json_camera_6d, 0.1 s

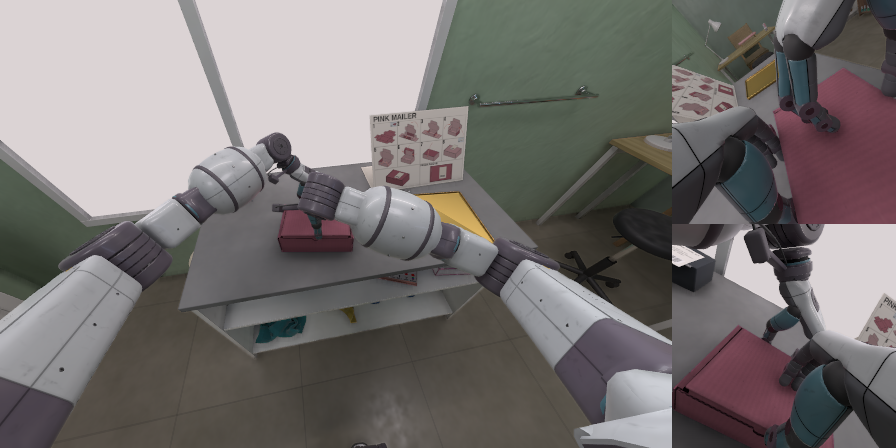R -51 -1 711, -1 65 76, 3 -76 65, 60, tips 21 15 153, 30 94 154, 6 99 154. L -70 -69 832, 0 67 75, -100 7 -6, 57, tips 22 -20 153, 30 -97 155, 6 -97 155. Base. Head -8 49. Camera 633, 0 -66 -75
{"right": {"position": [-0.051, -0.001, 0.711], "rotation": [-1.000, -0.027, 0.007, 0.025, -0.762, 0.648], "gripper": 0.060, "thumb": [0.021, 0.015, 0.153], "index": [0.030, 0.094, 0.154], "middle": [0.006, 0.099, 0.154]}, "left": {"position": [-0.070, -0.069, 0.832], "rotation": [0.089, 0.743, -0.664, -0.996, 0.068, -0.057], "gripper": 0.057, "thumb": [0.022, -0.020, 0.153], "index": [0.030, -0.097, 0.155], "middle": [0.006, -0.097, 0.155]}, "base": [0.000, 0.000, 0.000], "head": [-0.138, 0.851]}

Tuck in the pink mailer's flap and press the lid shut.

{"right": {"position": [-0.049, -0.003, 0.723], "rotation": [-0.999, -0.032, 0.012, 0.032, -0.731, 0.682], "gripper": 0.044, "thumb": [0.021, 0.027, 0.152], "index": [0.030, 0.090, 0.154], "middle": [0.006, 0.096, 0.154]}, "left": {"position": [-0.070, -0.074, 0.831], "rotation": [0.089, 0.742, -0.665, -0.996, 0.068, -0.057], "gripper": 0.057, "thumb": [0.022, -0.020, 0.154], "index": [0.030, -0.096, 0.155], "middle": [0.006, -0.096, 0.154]}, "base": [0.000, 0.000, 0.000], "head": [-0.139, 0.851]}
